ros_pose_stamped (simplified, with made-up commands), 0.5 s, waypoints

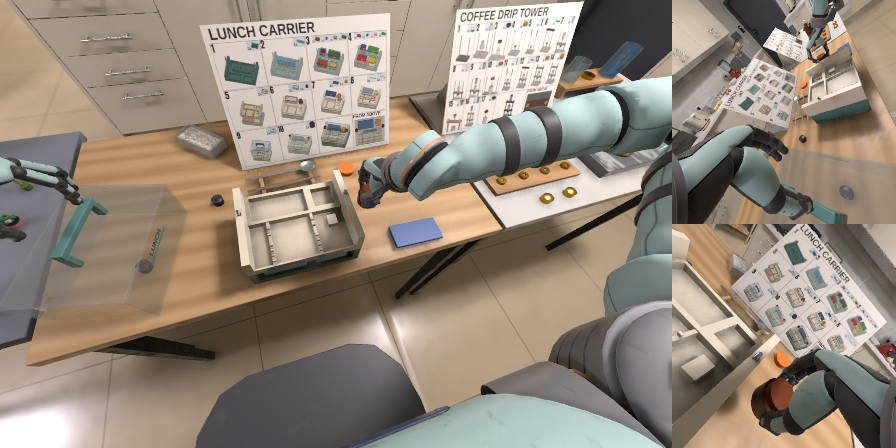R 464 -204 95, 0 0 -100, 100 1 0, 38, tips 13 13 105, 18 64 105, 3 64 105. L 450 278 212, 0 0 -100, -67 75 0, 57, tips 13 -5 104, 18 -74 105, 4 -74 105. Base. Camera 180 -22 511, 47 -19 -86, -28 -96 6
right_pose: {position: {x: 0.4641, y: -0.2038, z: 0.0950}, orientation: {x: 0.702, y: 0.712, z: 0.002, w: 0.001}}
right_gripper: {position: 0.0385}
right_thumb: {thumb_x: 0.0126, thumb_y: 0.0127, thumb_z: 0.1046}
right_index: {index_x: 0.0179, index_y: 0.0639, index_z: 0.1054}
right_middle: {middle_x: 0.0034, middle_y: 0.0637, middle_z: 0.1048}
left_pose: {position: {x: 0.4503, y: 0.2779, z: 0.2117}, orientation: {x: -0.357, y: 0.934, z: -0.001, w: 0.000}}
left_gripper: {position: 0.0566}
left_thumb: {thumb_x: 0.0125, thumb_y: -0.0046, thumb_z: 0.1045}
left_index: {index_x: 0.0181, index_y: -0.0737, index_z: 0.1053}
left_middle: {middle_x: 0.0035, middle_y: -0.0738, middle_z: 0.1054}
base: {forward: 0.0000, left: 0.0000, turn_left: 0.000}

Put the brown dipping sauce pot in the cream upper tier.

right_pose: {position: {x: 0.4785, y: -0.1660, z: 0.1802}, orientation: {x: 0.703, y: 0.712, z: 0.000, w: 0.000}}
right_gripper: {position: 0.0231}
right_thumb: {thumb_x: 0.0135, thumb_y: 0.0258, thumb_z: 0.1026}
right_index: {index_x: 0.0174, index_y: 0.0554, index_z: 0.1033}
right_middle: {middle_x: 0.0034, middle_y: 0.0603, middle_z: 0.1044}
left_pose: {position: {x: 0.4499, y: 0.2779, z: 0.2115}, orientation: {x: -0.357, y: 0.934, z: -0.001, w: 0.000}}
left_gripper: {position: 0.0569}
left_thumb: {thumb_x: 0.0122, thumb_y: -0.0043, thumb_z: 0.1045}
left_index: {index_x: 0.0180, index_y: -0.0739, index_z: 0.1053}
left_middle: {middle_x: 0.0036, middle_y: -0.0745, middle_z: 0.1055}
base: {forward: -0.0001, left: -0.0001, turn_left: 0.000}
